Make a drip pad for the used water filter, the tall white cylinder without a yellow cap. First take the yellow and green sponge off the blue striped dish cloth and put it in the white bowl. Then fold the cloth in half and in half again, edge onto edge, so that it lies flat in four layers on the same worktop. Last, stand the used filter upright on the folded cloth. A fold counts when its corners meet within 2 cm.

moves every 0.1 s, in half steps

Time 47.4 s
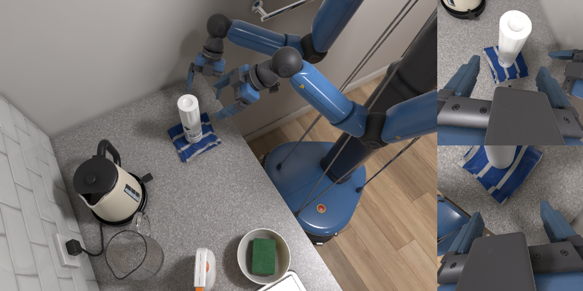C564 R485717408474586456404482521094e577688431 L498684378426567498498500600094e606681351

L500544496500500500460
L500568491499500498460
L498584488501500497500
L498596488500498496500
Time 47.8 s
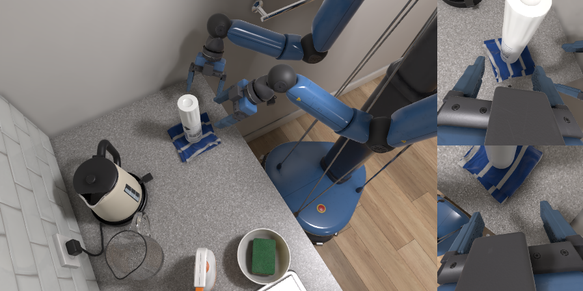C564 R485717408474586456404482521094e577688431 L498700375427568498497500600072e611683348

L498596488502496495460
L501590488502496490460
L502584490501494484460
L500582491501492484471
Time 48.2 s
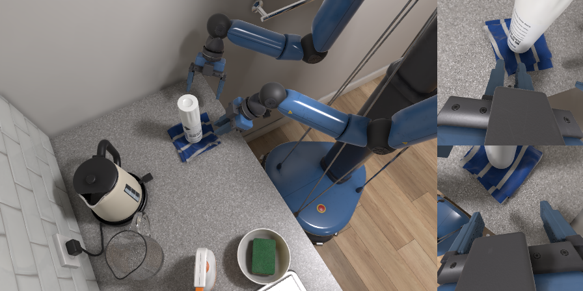C564 R485717408474586456404482521094e577688431 L497720373434575495493500600014e611684347

L500582491501494488500
L498568492502496490500
L494548494501498493500
L491534496
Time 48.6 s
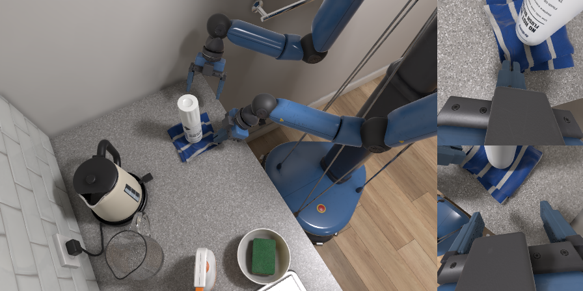C564 R485717408474586456404482521094e577688431 L496734371439579494490500600004e608682348

L490528498
L493522499
L495516498
L497508499
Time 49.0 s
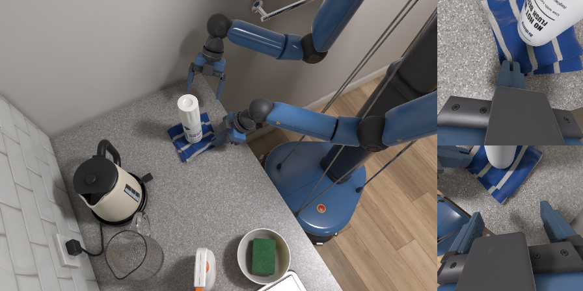C564 R485717408474586456404482521094e577688431 L495738371438579494490500600004e606681348

hold
hold
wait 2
L501496497
L504484498
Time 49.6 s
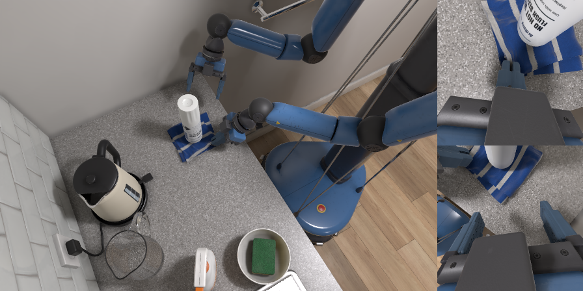C564 R485717408474586456404482521094e577688431 L495738371439579494490500600004e606681348

L509468500
L517454502500500500540
L529442503500500500540
L537436505500500500540
